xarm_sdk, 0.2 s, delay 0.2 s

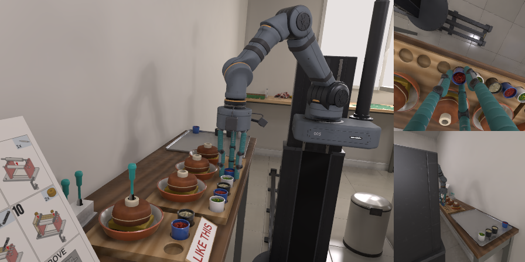R 453 -300 43, 1 1 -100, 46 89 1, 36. Base. Camera 1304 -192 359, -94 -24 -22, -26 96 5
arm.set_servo_cartesian([452.5, -300.1, 43.0, 179.4, 0.2, 152.3])
arm.set_gripper_position(239)
base.move(0.0, 0.0, 0.0)

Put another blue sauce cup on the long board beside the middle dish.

arm.set_servo_cartesian([452.7, -300.8, 36.5, 179.5, 0.4, 152.3])
arm.set_gripper_position(228)
